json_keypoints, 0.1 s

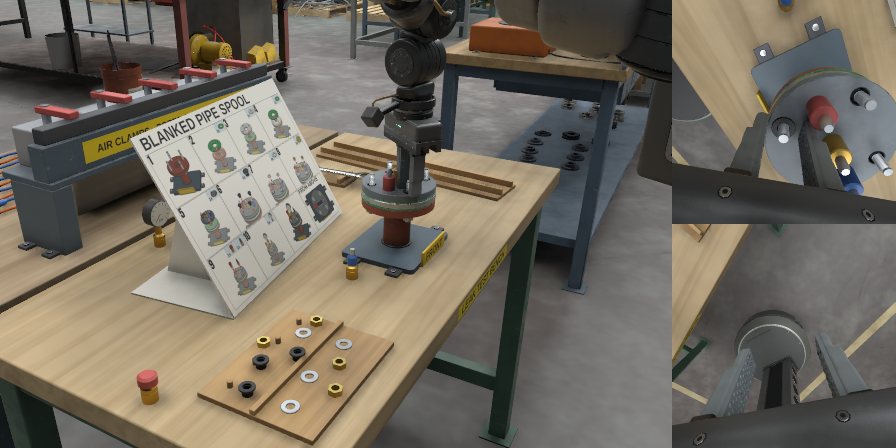R 426 -329 318, 0 0 -100, -27 -96 0, 57. L 542 118 140, 0 0 -100, 97 -23 0, 30. Base. Camera -201 807 541, 73 -53 -42, -59 -81 0
{"right": {"points": [425.7, -328.9, 437.7, 436.3, -291.6, 317.7, 415.6, -366.2, 317.7]}, "left": {"points": [541.5, 118.0, 260.0, 565.8, 112.3, 140.0, 517.3, 123.7, 140.0]}, "base": [0.0, 0.0, 0.000]}

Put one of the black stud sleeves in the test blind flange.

{"right": {"points": [425.7, -328.9, 437.7, 436.2, -291.7, 317.7, 415.6, -366.2, 317.7]}, "left": {"points": [540.9, 118.6, 272.8, 567.6, 112.2, 152.9, 514.3, 124.8, 152.8]}}
